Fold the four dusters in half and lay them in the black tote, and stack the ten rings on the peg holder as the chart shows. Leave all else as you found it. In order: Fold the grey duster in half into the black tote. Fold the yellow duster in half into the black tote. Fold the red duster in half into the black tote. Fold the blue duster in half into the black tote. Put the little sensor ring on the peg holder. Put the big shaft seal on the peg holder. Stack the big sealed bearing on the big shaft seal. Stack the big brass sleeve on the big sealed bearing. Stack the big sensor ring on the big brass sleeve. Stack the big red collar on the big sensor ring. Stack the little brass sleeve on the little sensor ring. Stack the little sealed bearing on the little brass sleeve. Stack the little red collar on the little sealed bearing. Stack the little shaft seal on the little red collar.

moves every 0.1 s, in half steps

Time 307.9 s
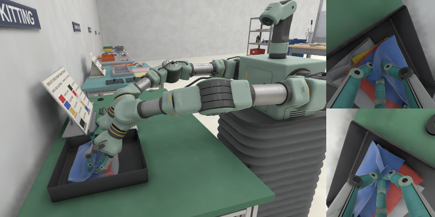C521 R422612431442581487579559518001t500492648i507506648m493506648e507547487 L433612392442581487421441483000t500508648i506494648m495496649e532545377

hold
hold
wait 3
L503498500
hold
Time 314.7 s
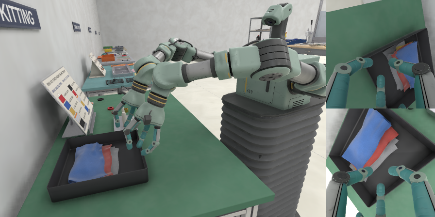C521 R458588426459589480580545539038t500473646i523513647m477514647e514524501 L477588387459589480420454462037t500527646i523487646m477487646e570523385

B465451565
B463448569
B461446572
B460444574
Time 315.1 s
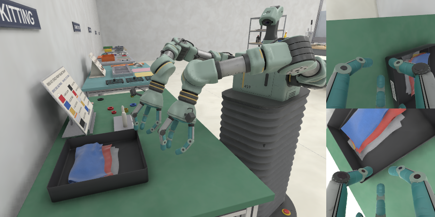C521 R477588419464589472571546554038t500473646i523513647m477514647e516524504 L504588385464589472429454446037t500527646i523487646m477487646e595523402

B459442577
B458441579
B457440580
B457439580
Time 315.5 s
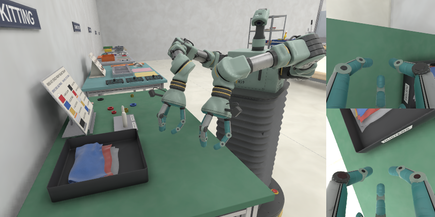C521 R500588417471589465556546569038t500473646i523513647m477514647e518524508 L534588390471589464444454431037t500527646i523487646m477487646e619523427

B457439580
B457440579
B458441578
B459442577
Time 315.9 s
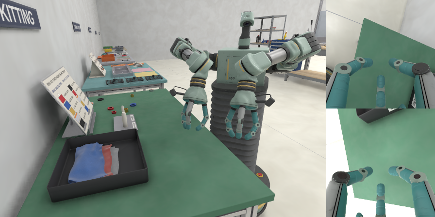C521 R523588420480589459538546580038t500473646i523513647m477514647e520524513 L563588402481589458462454420037t500527646i523487646m477487646e636523458

B460444575
B461446572
B463449568
B465452564
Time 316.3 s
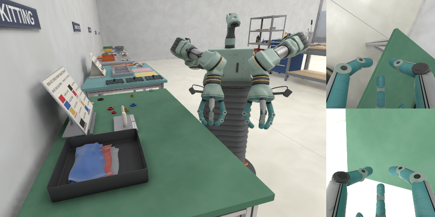C521 R543588428490589456520546587038t500473646i523513647m477514647e520524517 L586588418490589455480454414037t500527646i523487646m477487646e645523489

B467455560
B470459555
B473463550
B475468544
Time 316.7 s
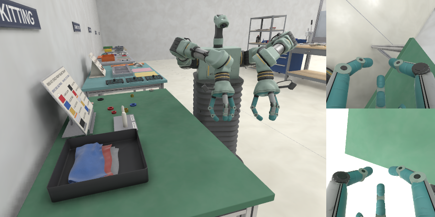C521 R557588436497589454505546589038t500473646i523513647m477514647e519524521 L600588434498589454495454411037t500527646i523487646m477487646e648523514

B478472539
B482476532
B486481526
B489486519
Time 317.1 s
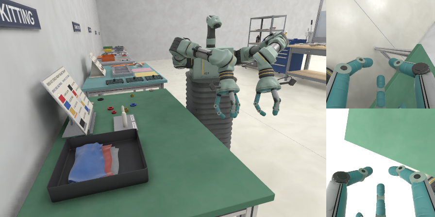C521 R565588443502589454496546589038t500473646i523513647m477514647e519524523 L608588445503589454503454411037t500527646i523487646m477487646e647523529

B493491512
B497496506
hold
hold
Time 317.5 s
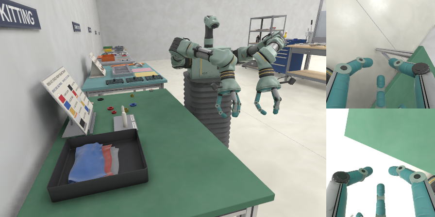C521 R567588444503589455494546589038t500473646i523513647m477514647e518524523 L610588447504589454506454411037t500527646i523487646m477487646e647523532

hold
hold
hold
hold
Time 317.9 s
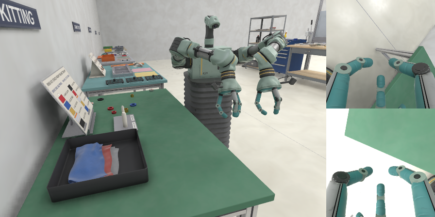C521 R567588444503589454494546589038t500473646i523513647m477514647e518524523 L610588447504589454506454411037t500527646i523487646m477487646e647523533

hold
hold
hold
hold
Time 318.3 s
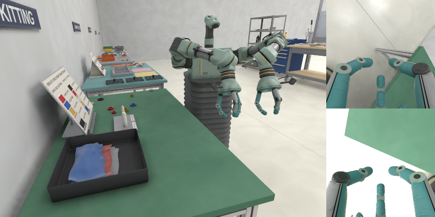C521 R567588444503589455494546589038t500473646i523513647m477514647e518524523 L610588447504589454506454411037t500527646i523487646m477487646e647523533

hold
Re500520494
Re494536490
Re488548486
Re490554485
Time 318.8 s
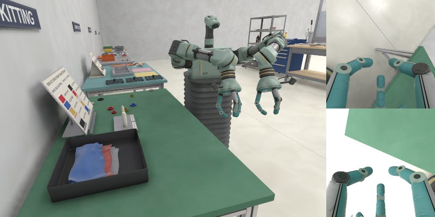C521 R567588444503589455494545589037t500473646i523513647m477514647e516528522 L610588447504589454506454411037t500527646i523487646m477487646e647523533

Re494552487
Re499552487
Re499552490
Re502554490
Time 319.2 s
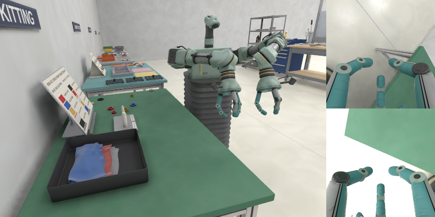C521 R567588444503589455494545589037t500473646i523513647m477514647e514536520 L610588447504589454506454411037t500527646i523487646m477487646e647523533

Re508552491
R495498504t500494500i505503500m495503500e503546495 L501498504
R485496507500502500500t500493500i506504500m494503500e495530497 L502498506
R472492511503502500500 L504496510
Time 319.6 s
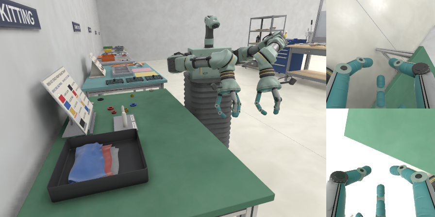C521 R566588444503589455494545589046t500469647i527515647m473515647e513544519 L610588447504589454506454411037t500527646i523487646m477487646e647523533

R456490517504504499500 L505496514501500502500
R441488520507504499500 L506498519503500500500
R423486525507506499500 L508498522503500500500
R412484527508506501500 L510496523503500500500
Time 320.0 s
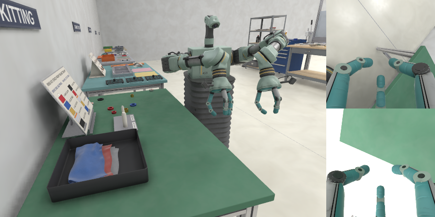C521 R556587447502591458497542591051t500466646i529517647m471517647e504543521 L611588450503589455506455411037t500527646i523487646m477487646e649522533

R406484529510506499500 L511496525503500500500
R406482529510506499500 L510496526504500502500
R404482530510508499500 L510498526
R406484532510508499500 L511498525504500502500
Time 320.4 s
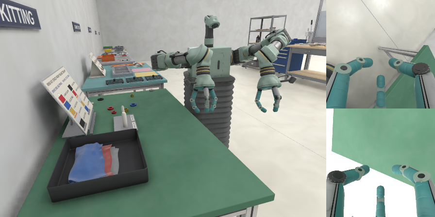C521 R538584452501593463501537593051t500466646i529517647m471517647e490541525 L613588454503590457506457410037t500527646i523487646m477487646e653520535

R406484532511510498500 L511498525
R408484535511510498500 L512496526504500499500
R408486538510512499500 L512496526504500499500
R409486542510514499500 L511496525
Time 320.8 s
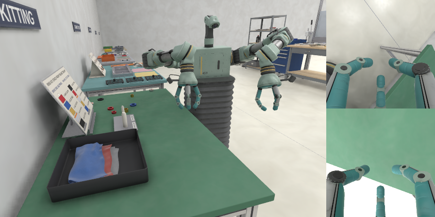C521 R520582458500595469508530595051t500466646i529517647m471517647e477539532 L615588458503591459506459409037t500527646i523487646m477487646e657518537

R409488545510516499500 L511500525504498502500
R410488546510518499500 L512498526
R412488548510518499500 L512498526504500502500
R412488548510518499500 L512496526
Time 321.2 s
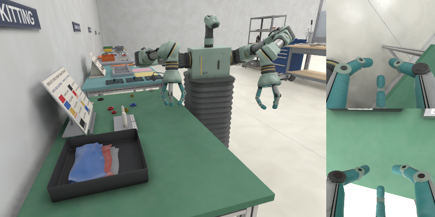C521 R503580467498597475518525595051t500466646i529517647m471517647e466537539 L617588463503592461507461408037t500527646i523487646m477487646e660517539

R412490548511518501500 L511498525503500500500
R412490548510518499500 L511498525503500500500
R416490550510518499500 L511498525
R418490553509518498500 L514498525503500500500
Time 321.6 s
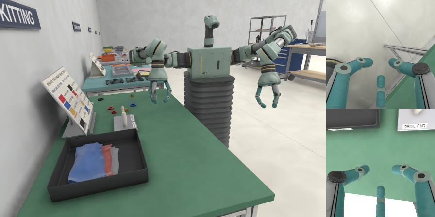C521 R486579475496598482530518594051t500466646i529517647m471517647e457536548 L619588467502593463506463407037t500527646i523487646m477487646e663516540

R423492554509518498500 L514498525503500500500
R424494556507520499500 L514498525504500499500
R428496557507520499500 L511498525
R431496560507520499500 L511496525504500502500
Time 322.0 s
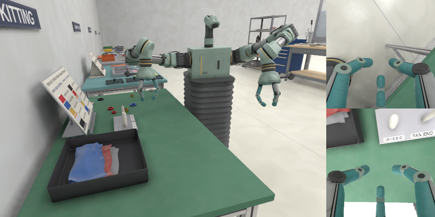C521 R471578486496599487541514590051t500466646i529517647m471517647e449537558 L621588471503593465506464407037t500527646i523487646m477487646e666514542

R433496561506518498500 L512498526504500502500
R433496561506518498500 L512498526
R433496561506520498500 L512498526503500500500
R433496561506520498500 L513496524503500500500
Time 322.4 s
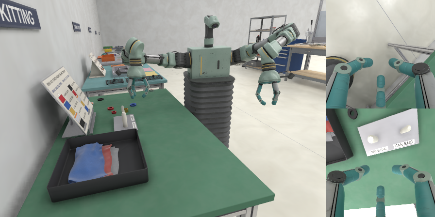C521 R458578497496600491552509585051t500466646i529517647m471517647e443538568 L623588475502594466506466406037t500527646i523487646m477487646e669514544

R433496563506520498500 L513496524503500500500
R434498568506520498500 L512498526503500500500
R436498572504522499500 L514498528504500502500
R437496576504522499500 L514498528506500500500
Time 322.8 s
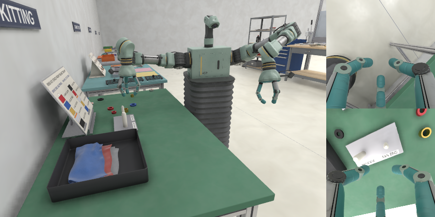C521 R446578509497600495563506577051t500466646i529517647m471517647e437541579 L625588480502595468506468405037t500527646i523487646m477487646e672513546

R438496581503524500500 L515498529
R438496584502524499500 L513498531503500500500
R437498586502524499500 L515498532503500500500
R442496580502522499500 L514498528
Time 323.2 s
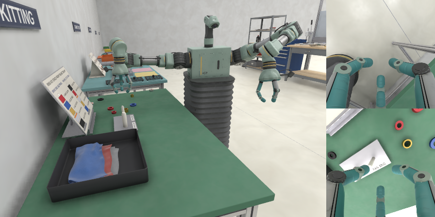C521 R434578524497600496574504567051t500466646i529517647m471517647e433546591 L627588485502596471506470405037t500527646i523487646m477487646e676512549

R458496561503516500500 L511498522503500500500
R472496543501512502500 L507498515503500500500
R481498533501510502500 L508498512503500500500
R484500530500508500500 L506498510
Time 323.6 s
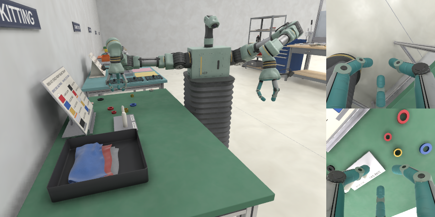C521 R427578533497600497580504559051t500466646i529517647m471517647e432551598 L628588488502596472506472404037t500527646i523487646m477487646e678512550

R482498531500508500500 L508498512
R474498544501510502500 L507498515503500500500
R466498561501516502500 L510498521
R461500577501520502500 L511498525503500500500
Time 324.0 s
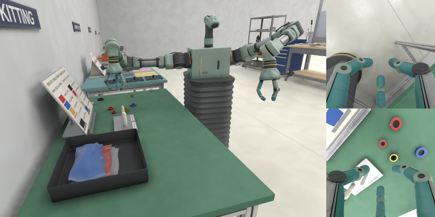C521 R422579540497600498584504554051t500466646i529517647m471517647e431553604 L629588490502596474506474404037t500527646i523487646m477487646e679511552

R459500584500522500500 L512496526503500500500
R462502581498520501500e501496571 L512496526e504500505
R463504580498520501500e504490571 L512498526503500500500e506496510
R465506578501520502500e508488570 L513498524503500500500
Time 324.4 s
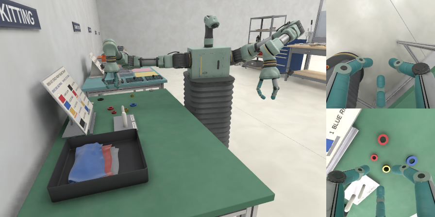C521 R414580555496600498591504542051t500466646i529517647m471517647e432552618 L631588495502597475506475403037t500527646i523487646m477487646e682511554

R463504580501520502500e510490566 L513498524504500502500
R463504580500520500500e512488566 L513498524
R466506583498522501500e515488569 L512498526503500500500
R469510586498522501500e518486569 L514498528503500500500
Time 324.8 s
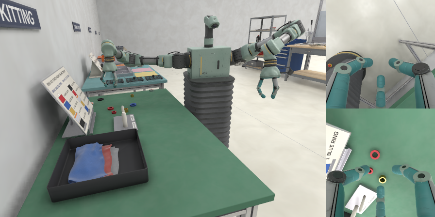C521 R407582570496600498595505529051t500466646i529517647m471517647e434550631 L633588499501597477506477403037t500527646i523487646m477487646e684510557

R470510590500522503500e522480571 L514498528504500499500
R471510592500522503500e526480573 L514498528506500500500
R474510595500522503500e528476569 L514498528
R475512596500522500500 L515498529504500502500
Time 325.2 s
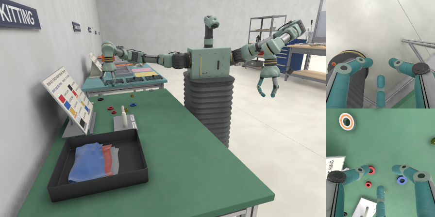C521 R401584587494600499599506516051t500466646i529517647m471517647e439547646 L636588504501598480506480402037t500527646i523487646m477487646e687510560

R475514599500522500500 L513500531
R475512590498522501500 L514496528503500500500
R479512579500520503500 L511496525503500500500
R483508563501514502500 L510498521
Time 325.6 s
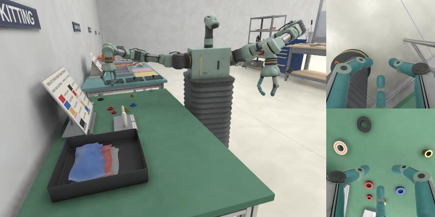C521 R397587603493600499600507502051t500466646i529517647m471517647e444547656 L638588509501598481506481402037t500527646i523487646m477487646e690510563

R488506547501510502500 L507500515503500500500
R494502529500506500500
L504498505
hold
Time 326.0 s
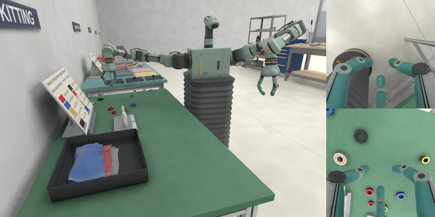C521 R395588610493600500600507497051t500466646i529517647m471517647e446547659 L639588511501598483507483402037t500527646i523487646m477487646e691510563

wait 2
R503496503
hold
R504494502 L503498500
hold
R504496502
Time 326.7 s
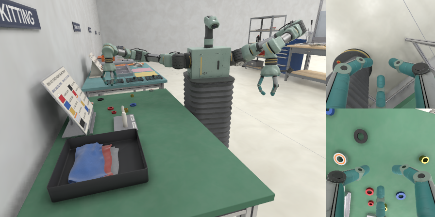C521 R395588610493600500600507497051t500466646i529517647m471517647e446547659 L639588511501598483506483402037t500527646i523487646m477487646e691510564

L503498503
hold
hold
B499499500
B494491500
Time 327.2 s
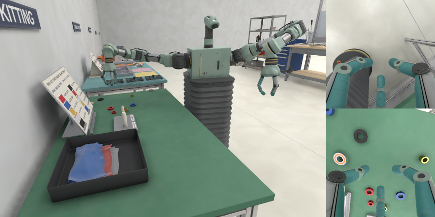C521 R395588610493600500600507497051t500466646i529517647m471517647e446547659 L639588511501599483506483402037t500527646i523487646m477487646e691510564

B486478500
B480467500
B478465500
B481471500
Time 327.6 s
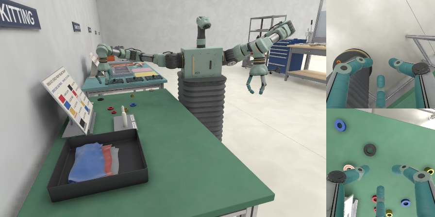C521 R380589618494600500600506497051t500466646i529517647m471517647e434547666 L624587519502598482506482402037t500527646i523487646m477487646e678510570

B489484500
hold
hold
hold
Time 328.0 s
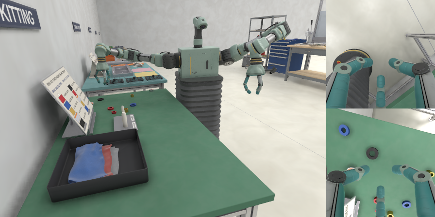C521 R380587618493600500600507497051t500466646i529517647m471517647e430546669 L624589520501599483507483402038t500527646i523487646m477487646e675511573

hold
hold
hold
hold
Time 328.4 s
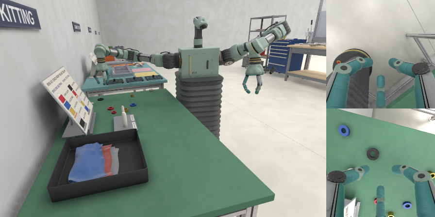C521 R378588619494600500600506497051t500466646i529517647m471517647e430547668 L622588520501598483506483402038t500527646i523487646m477487646e674510573

hold
hold
hold
hold
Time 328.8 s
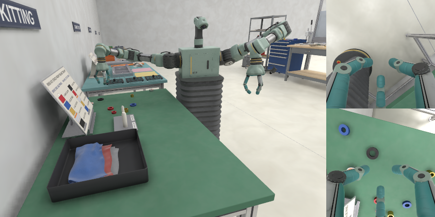C521 R379588619493600500600507497051t500466646i529517647m471517647e429547668 L623588520501599483507483402038t500527646i523487646m477487646e674510573

R493502504
R486502505
R476506505500500503500
R466508506
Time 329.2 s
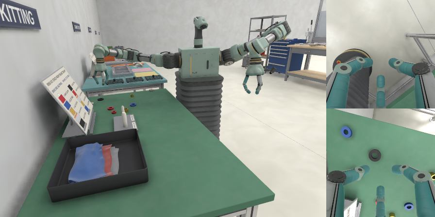C521 R375589619493600500600507497051t500466646i529517647m471517647e429547667 L622588520501598483506483402038t500527646i523487646m477487646e674510573

R454512508
R447514509500500503500
R443516510501500504500
R440516510
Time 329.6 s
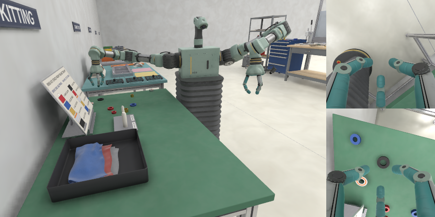C521 R365592621491600500600509497051t500466646i529517647m471517647e426547662 L622588520501598483506483402038t500527646i523487646m477487646e674510573

R440516510501500504500e481512460
R440516510500500506500
R445518510
R448520511500502506500
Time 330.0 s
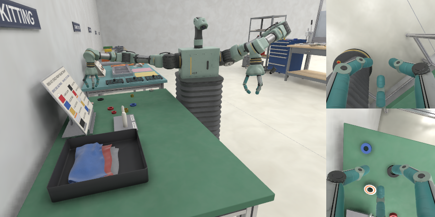C521 R354596622490599500599510497051t500466646i529517647m471517647e422549655 L622588520501598483506483402038t500527646i523487646m477487646e674511573

R453524510
R455526510500500506500
R461528510501500504500
R464528510501500504500
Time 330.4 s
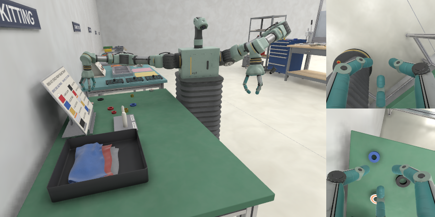C521 R345602624487599500599513496051t500466646i529517647m471517647e419551647 L622588520501598483506483402038t500527646i523487646m477487646e674510573

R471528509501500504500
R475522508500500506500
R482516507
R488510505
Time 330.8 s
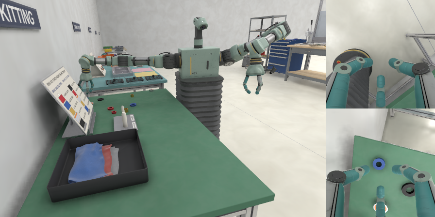C521 R340606625485599500599515496051t500466646i529517647m471517647e418553642 L622588520501598483506483402038t500527646i523487646m477487646e674510573

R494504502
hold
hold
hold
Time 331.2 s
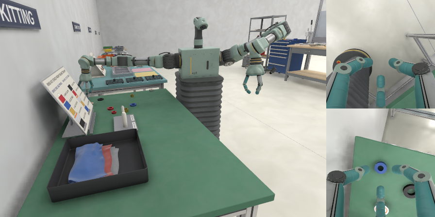C521 R340607625485599500599515496051t500466646i529517647m471517647e417554640 L622588520501598483506483402038t500527646i523487646m477487646e674510573

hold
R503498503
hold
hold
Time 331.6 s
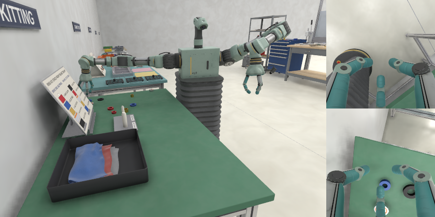C521 R340607625485599500599515496051t500466646i529517647m471517647e417554640 L622588520501598483506483402038t500527646i523487646m477487646e674510573

R503498500
R503502497500500497500
R506506492500498497500
R508508488500498494500
R510510484499496493500
